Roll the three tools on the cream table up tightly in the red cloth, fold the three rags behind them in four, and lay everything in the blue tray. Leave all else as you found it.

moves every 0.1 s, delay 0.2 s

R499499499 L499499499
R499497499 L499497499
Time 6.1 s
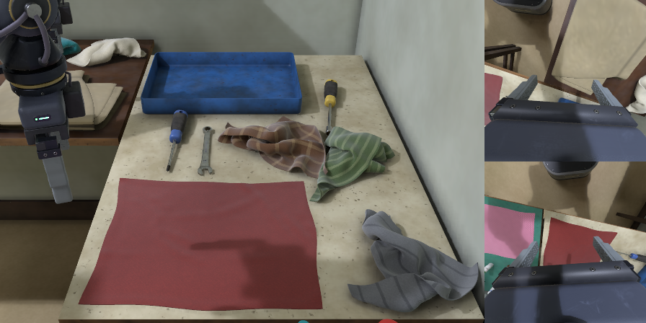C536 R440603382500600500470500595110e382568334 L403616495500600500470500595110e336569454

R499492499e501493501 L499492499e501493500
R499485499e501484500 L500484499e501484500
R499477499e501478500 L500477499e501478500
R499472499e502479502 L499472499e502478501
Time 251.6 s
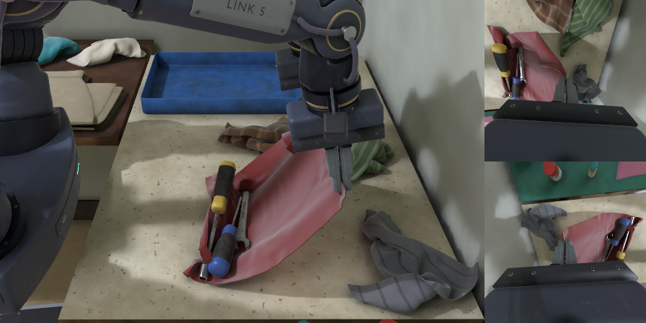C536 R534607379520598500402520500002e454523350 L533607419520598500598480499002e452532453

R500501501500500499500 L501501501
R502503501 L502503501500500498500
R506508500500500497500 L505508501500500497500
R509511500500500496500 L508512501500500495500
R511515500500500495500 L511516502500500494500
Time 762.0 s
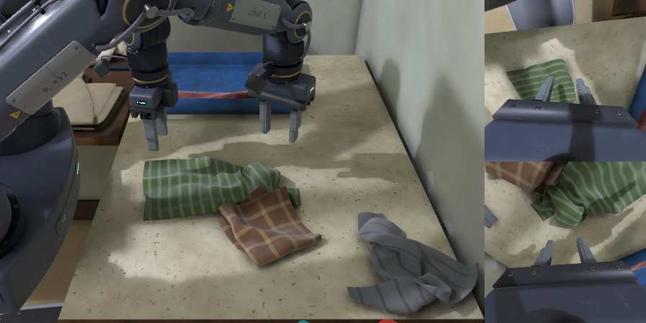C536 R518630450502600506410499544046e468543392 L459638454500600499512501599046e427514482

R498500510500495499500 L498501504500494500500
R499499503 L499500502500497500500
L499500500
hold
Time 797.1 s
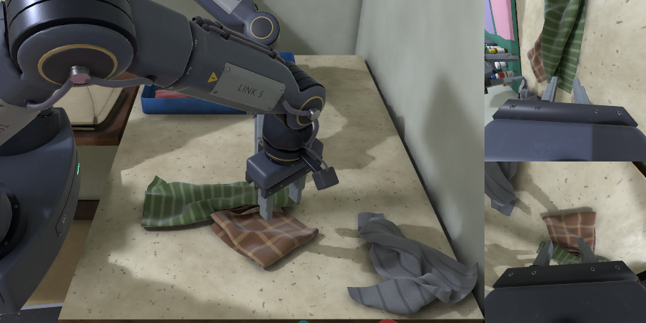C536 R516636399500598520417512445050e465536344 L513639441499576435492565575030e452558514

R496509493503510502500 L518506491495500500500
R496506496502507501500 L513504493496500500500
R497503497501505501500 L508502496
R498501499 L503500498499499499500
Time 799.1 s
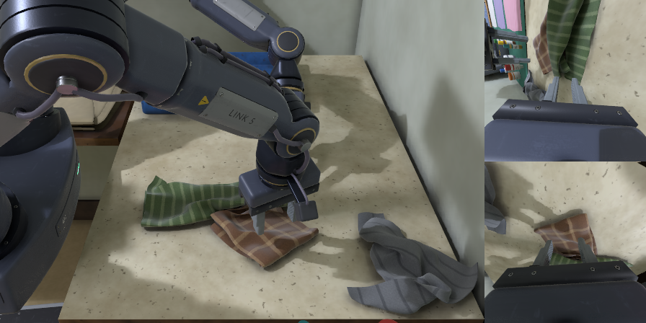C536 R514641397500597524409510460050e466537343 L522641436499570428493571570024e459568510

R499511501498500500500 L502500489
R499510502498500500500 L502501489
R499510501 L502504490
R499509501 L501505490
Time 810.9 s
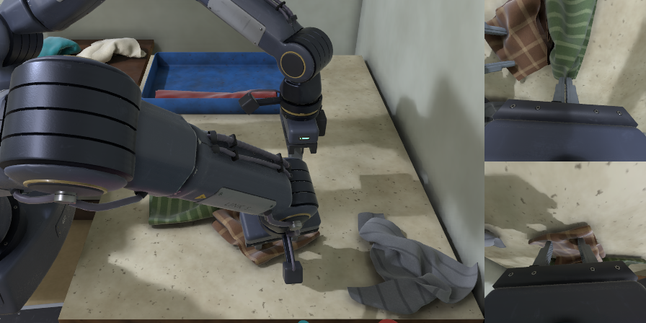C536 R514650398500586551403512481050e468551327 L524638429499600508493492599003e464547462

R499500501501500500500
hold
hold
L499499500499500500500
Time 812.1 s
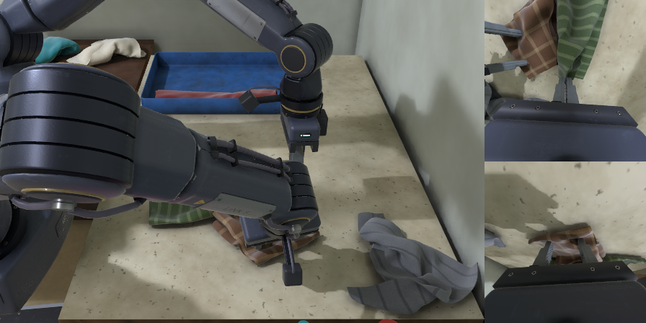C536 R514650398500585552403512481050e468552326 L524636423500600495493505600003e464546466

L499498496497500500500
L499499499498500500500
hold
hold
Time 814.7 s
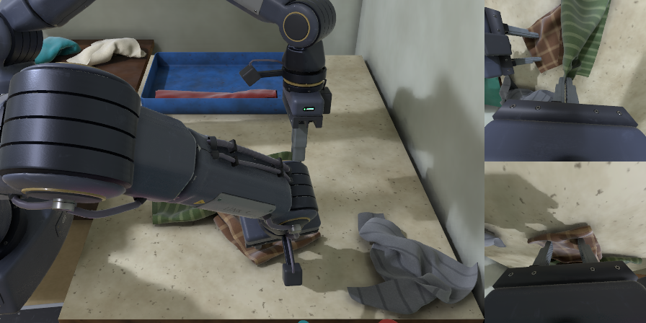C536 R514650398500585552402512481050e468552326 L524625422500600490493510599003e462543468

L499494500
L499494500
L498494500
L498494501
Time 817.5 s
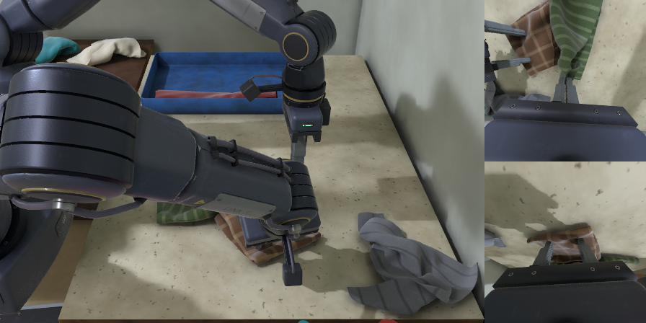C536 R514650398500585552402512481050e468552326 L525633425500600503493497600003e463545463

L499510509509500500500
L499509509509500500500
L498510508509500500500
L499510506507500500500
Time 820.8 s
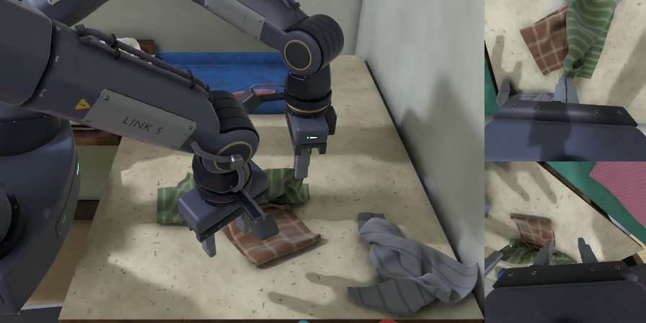C536 R494629375501596526424518437050e441525325 L525628412500600506493494600003e464548453

R488494495497490498500 L499506486
R490495496497490498500 L499508486
R490496496497490498500 L499508487
R492497497498491498500 L499509488
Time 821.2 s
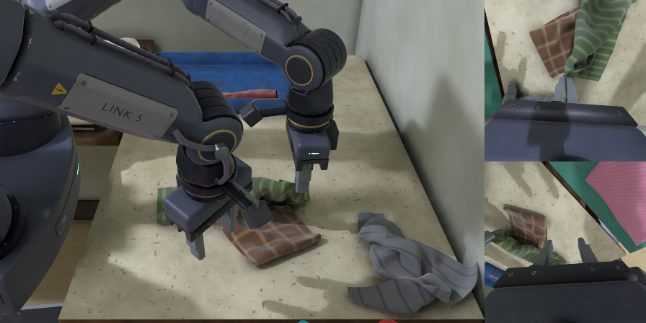C536 R490627373500598522435517426050e437523325 L525631406500600506493494600003e465551448

R493498498499492498500 L500510489
R495499499499494498500 L499511491
R496499499499495499500 L499510493
R498499500500496499500 L499507495
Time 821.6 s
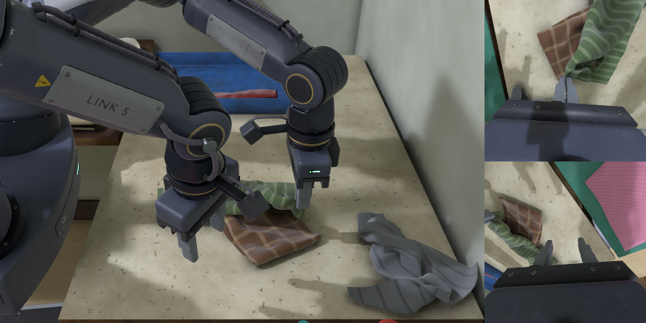C536 R487626372501598519444517419050e435522325 L525636401500600506493494600003e466555444

R498499501 L499503497
L499501499
hold
hold
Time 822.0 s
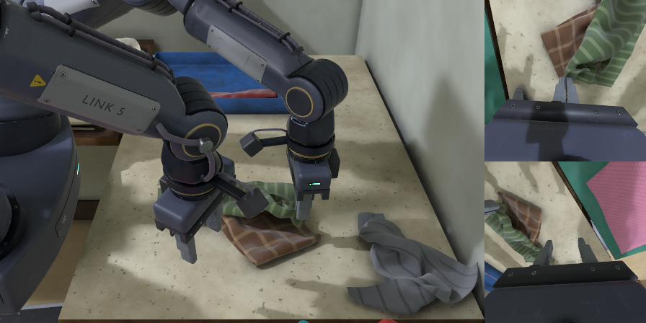C536 R486626372501598520447517417050e434521325 L525638399500600505493495600003e466557443

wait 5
L499500501
L499501500499500500500
L499503498498500500500
L499505496497500500500
L499506495497500500500
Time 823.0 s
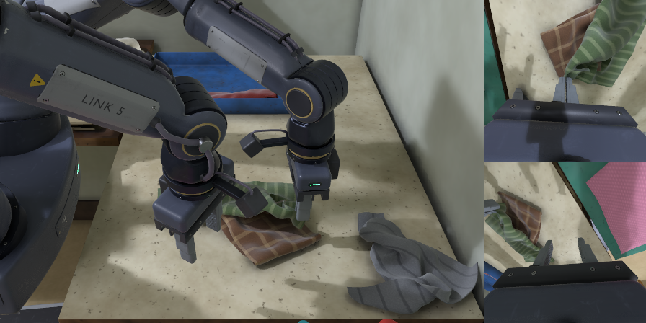C536 R486626372501598520447517417050e434521325 L525639399500600505493495600003e466557443

L499505495497499500500
L499503496
L499502498498500500500
hold
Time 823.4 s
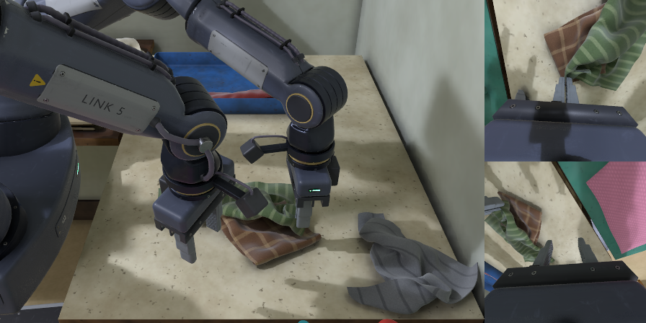C536 R486626372501598520447517417050e434521325 L525641397500600501492499600003e467559443

hold
hold
R499499500 L499499501500500500524
hold
hold
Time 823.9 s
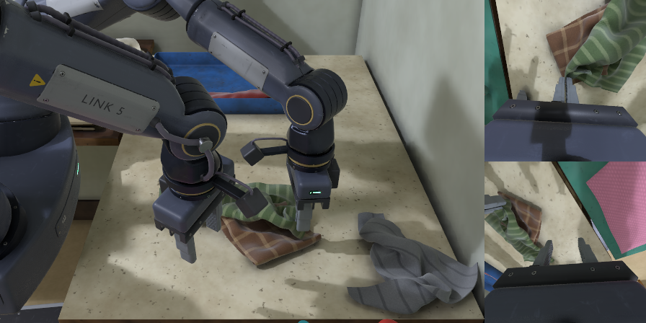C536 R486626372501598520447517417050e434521325 L525642396500600500493500600003e467559443

hold
hold
hold
hold
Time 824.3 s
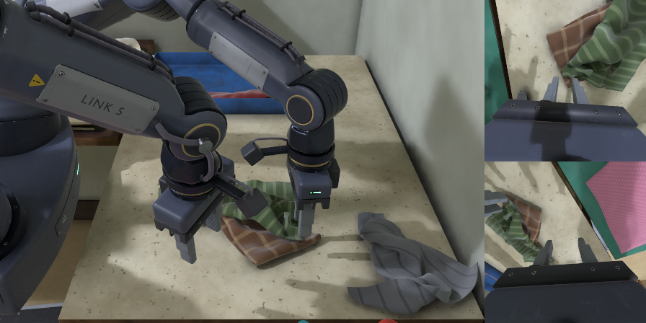C536 R486626372501598520447517417050e434521325 L525642396500600500493500600027e467559443

L499499500
L499499499
L498500497499500500500
L498500495497500500500
L499501492495500500500
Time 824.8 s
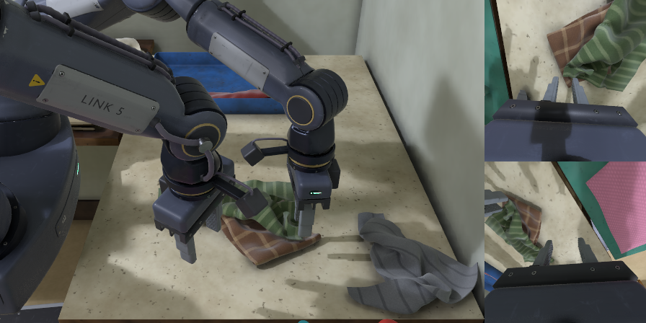C536 R486626372501598520447517417050e434521325 L525642395500600500493500600027e467559443

L499500489494500499500
L499498488493500499500
L499493490494500500500
L499489494495500500500
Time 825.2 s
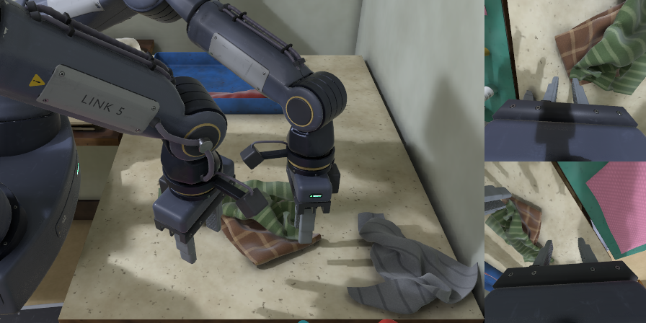C536 R486626372501598520447517417050e434521325 L525642391500600492493508599027e467559444

L498484498497500500500
R499499501 L498480501498500500500
L498479503498500500500
L498481505498500500500
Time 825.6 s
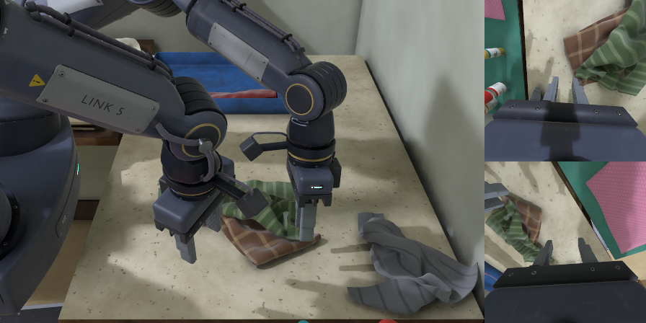C536 R486626372501598520447517417050e434521325 L525636390500599487493513599027e467557446

L498484510498500500500
L499488515498500500500
L499492519498500500500
L500495523498500500500
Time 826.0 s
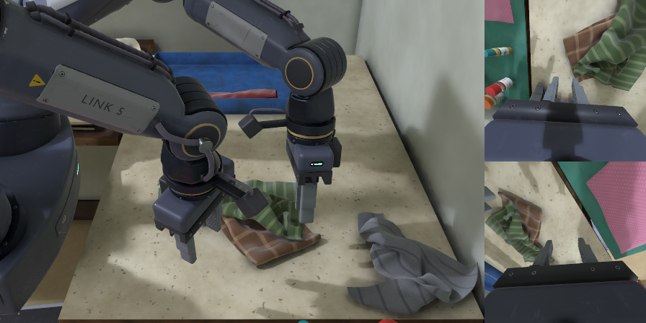C536 R486626372501598520447517417050e434521325 L524630393500599484493516598027e465552450

L499497524498500500500
L499498525498500500500
L499497525497500500500
L499497525497500500500e499497524
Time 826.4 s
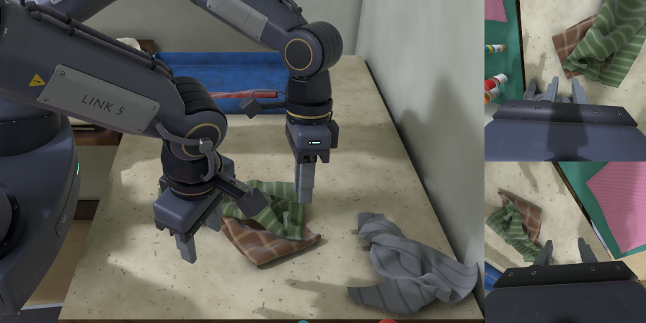C536 R486626372501598520447517417050e434521325 L525629402500598481493519598027e465548459

L499497525498500500500e499498524
L499497524498500500500
L500498524498500500500
L500500524498500500500
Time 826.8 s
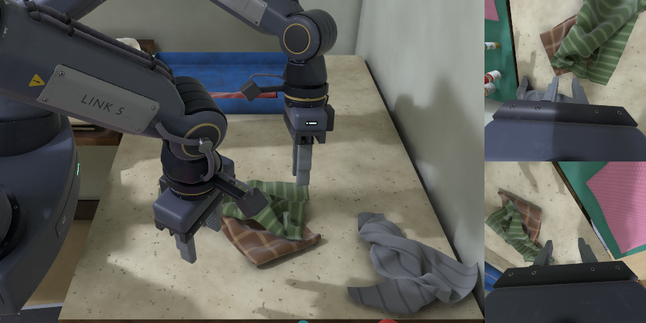C536 R487626372501598520447517417050e434521325 L525628412500598478493522597027e464546469

L500502523498500500500
L499506521498500500500
L500509521498500500500
L500511520498500500500
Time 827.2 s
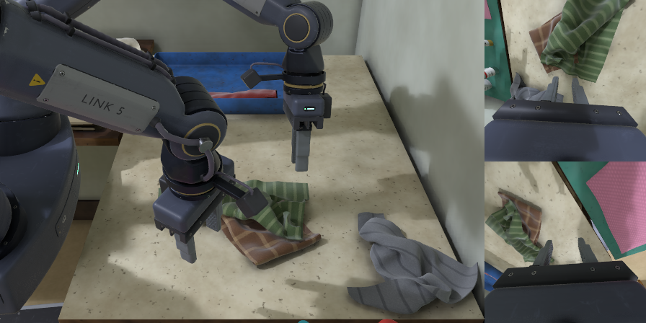C536 R486626372501598520447517417050e434521325 L525629421500597475493525597027e463546476

L500512519498500500500
L500513518498500500500
L500513517
L500511516499500500500
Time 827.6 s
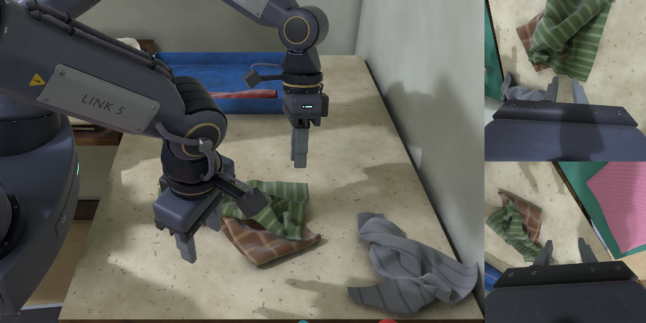C536 R486626372501598520447517417050e434521325 L526634429500596472493528596027e463548482

L500508513499500500500
L500505509499500500500
L499503505
L499500502
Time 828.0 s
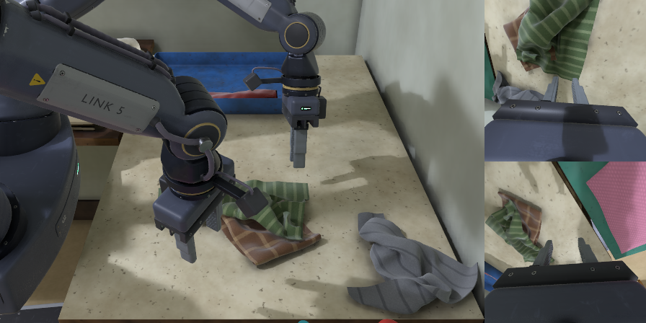C536 R486626372501598520447517417050e434521325 L526638434500596471493529595027e463550485

hold
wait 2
R501499502500501500493 L499500500500500500493
R502500503500503501500
R505500506500506502500 L500501500
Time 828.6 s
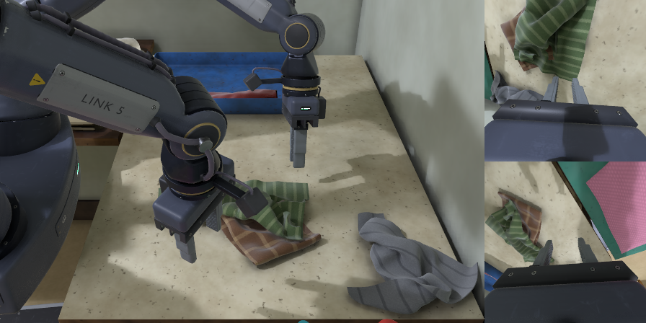C536 R486626372501598520447517417050e434521325 L526638435500596471493529595027e463550486

R507500508501508502504 L500501501500500500504
R510500511501511502500 L500502501
R512500512501513503493 L500502501500500499493
R512500513501513503500 L501503500
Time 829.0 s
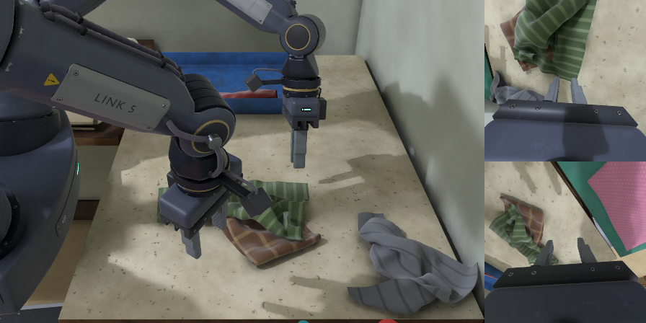C536 R489626374500598520439516422043e438523326 L526639435499596471493529595020e463551486

R512500513501513503500 L501503501499500500500
R512500513501513503500 L501503501499500500495
R512500513501513503496 L500502501
R513500513502514503500 L500502500
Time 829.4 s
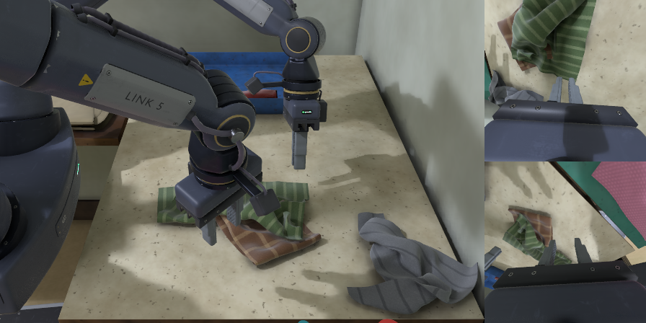C536 R495627379499598522425514435036e444525328 L527640435500595470493530595007e464552486

R513500513502514502500 L500502500
R512501513501513503500 L501502501
R513502514501513503500 L500502501
R514504516501514503500 L500503501499500500500
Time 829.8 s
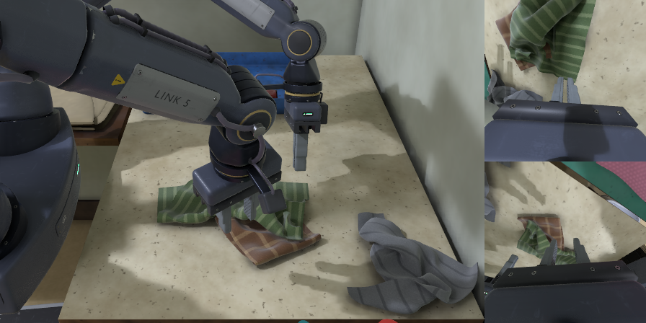C536 R500627385500597524413512451032e449527331 L528642435500595470493530595007e464553486

R515506516502514503500 L500504500
R516507518502513503500 L501504500498500500500
R517508518502513503500 L500504499
R517508519501514504500 L500504500498500500500
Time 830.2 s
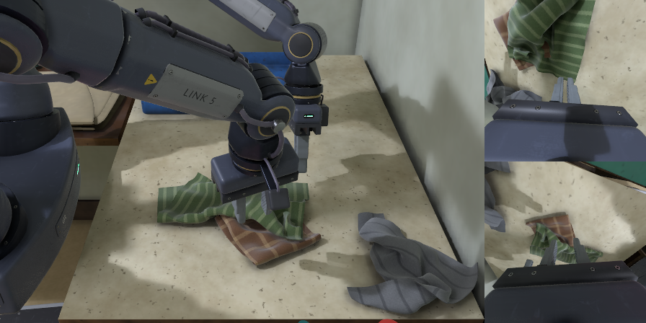C536 R507629391500597526405508469032e456530335 L528643435500595469493531595007e465554486

R516508518501513504500 L500503499
R515509518502512503500 L501504500498500500500
R514510516502511502500 L500504499
R511512513501509502500 L499506500
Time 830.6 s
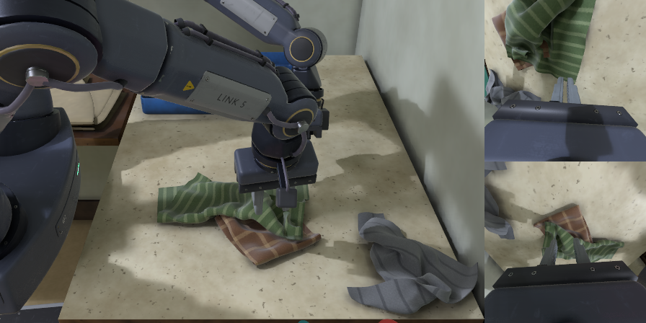C536 R514633398499596528401503487032e463535341 L529645435500594467493533594007e466556487

R508514511500506501500 L499506499
R505514509500504501500 L499506500
R504513507 L499505500
R502509505 L499504500
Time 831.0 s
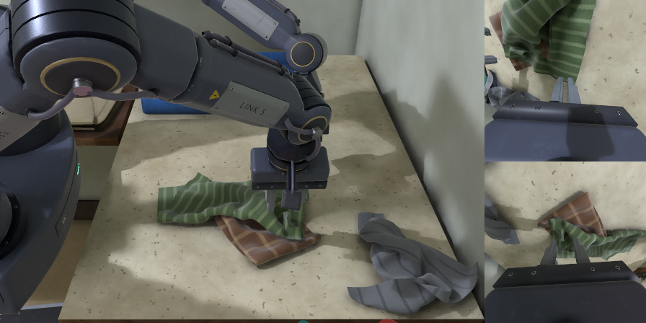C536 R518638404500596529400500499032e468539345 L529648434500594466493534594007e466558487

R500506503 L499503500
R500502501
hold
L499499500
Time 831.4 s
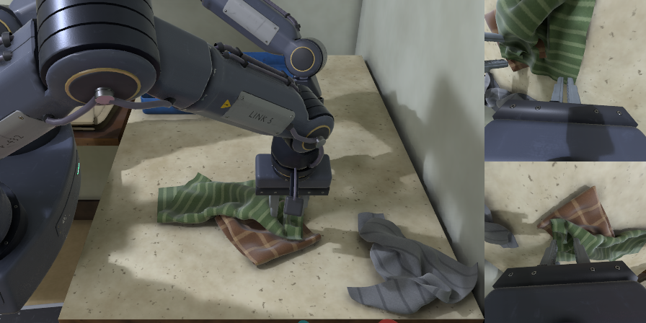C536 R519642405500596529400500500032e470541347 L529649434500594466493534594007e467559487

L499499500499500500500
hold
hold
hold
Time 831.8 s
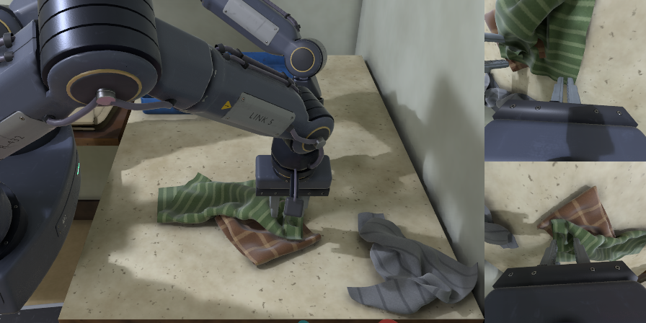C536 R520642405500596529400500500032e470541347 L529649434500594465493535594007e467559487

hold
L499499499
hold
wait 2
R499500501500501500496 L499500500501500500497
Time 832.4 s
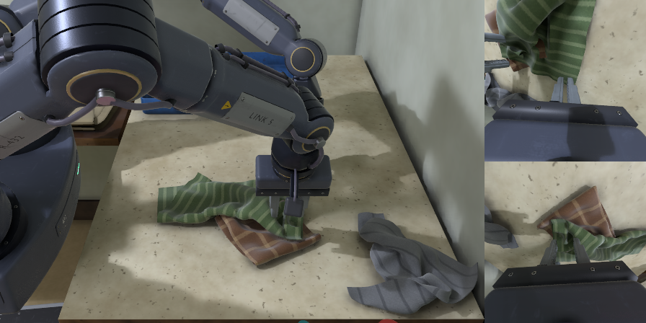C536 R520642405500596529400500500032e470541347 L529649434500594465493535594007e467559487

R499502501499501500500 L499500499502500500500
R499504501498500500500 L498501498503500500500
R499506501497500500506 L498502499505500499500
R499508502496500500500 L498503498506500499500
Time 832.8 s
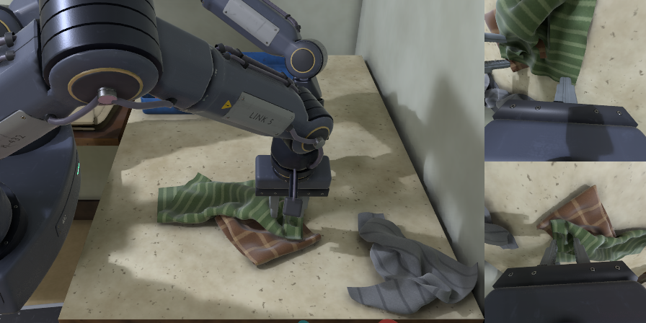C536 R520643406500596528400500500028e470542348 L529650434500595467493532594000e467558485

R499509503496501499500 L499502498507500500500
R499509503496501499500 L499503498507499500500
R498508502496500500500 L498502498506500500500
R498505501 L498501499504500500500
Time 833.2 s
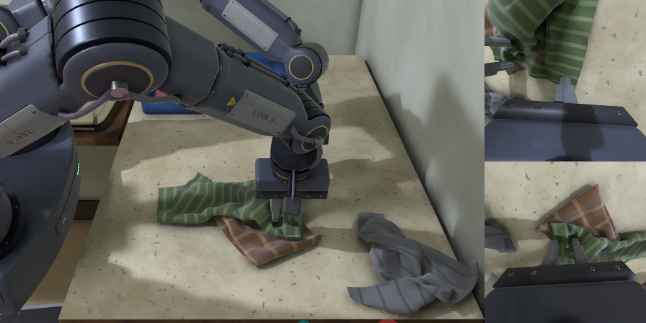C536 R520647407500597523400500502028e472542352 L529651433500597476492524597000e468557480

R499503500498500500500 L499501499
R499501500 L499500499501500500500
hold
hold
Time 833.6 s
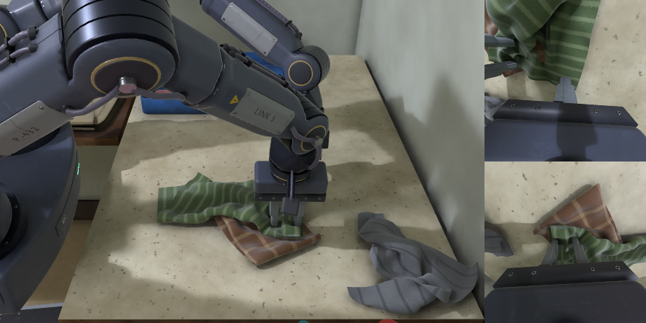C536 R519649407500598520400500501028e473543354 L528652432500598480492520598000e468557478

hold
R499499500500500500493
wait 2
R499499500500500500504
R499499500500500500493
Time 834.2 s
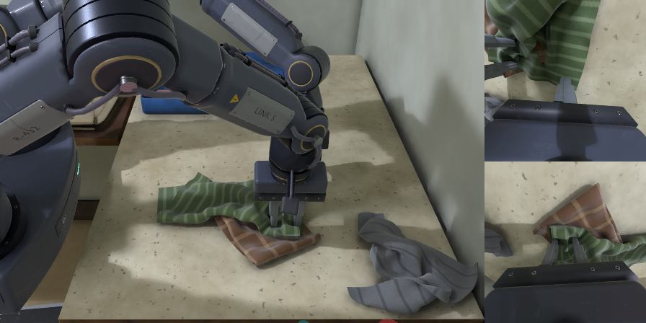C536 R519649407500598520400500501021e473543354 L528652432500598480493520598000e468557477

hold
hold
R499500500500500500504
R499500500500500500495
hold
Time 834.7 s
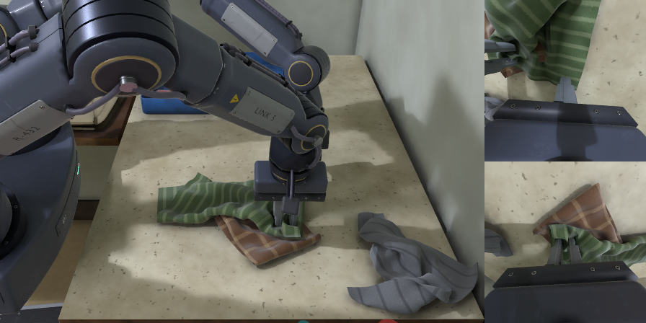C536 R519649407500598520400500501014e473543354 L528652432500598480493520598000e468557477

R499499500500500500495
hold
hold
R500499501500500499497
hold
